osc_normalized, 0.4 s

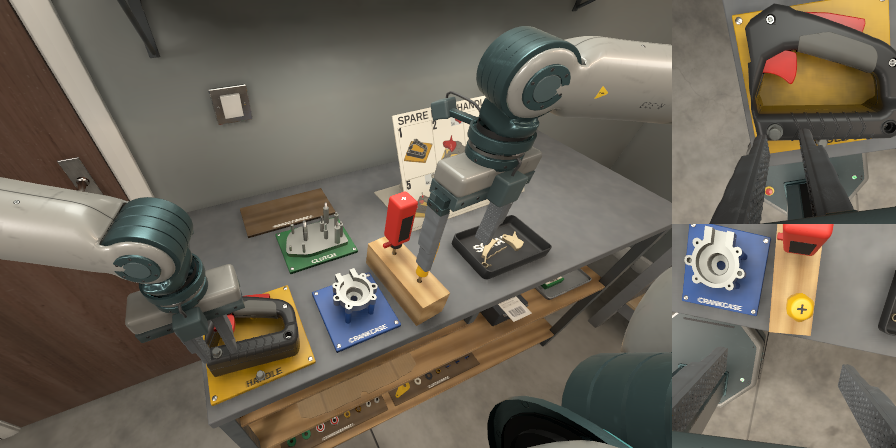R 348 -337 231, -1 0 -100, 4 -100 0, 110. L 407 51 102, 0 -1 -100, -2 -100 1, 30. Base. Head -24 44. Camera 130 -34 596, 65 -29 -70, -41 -91 0

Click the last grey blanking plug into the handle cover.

[-0.002, -0.003, 0.000, 0.000, 0.000, 0.000, -0.72, -0.145, -0.220, -0.242, 0.004, 0.000, 0.013, 0.53, 0.000, 0.000, 0.000, 0.000, 0.000]
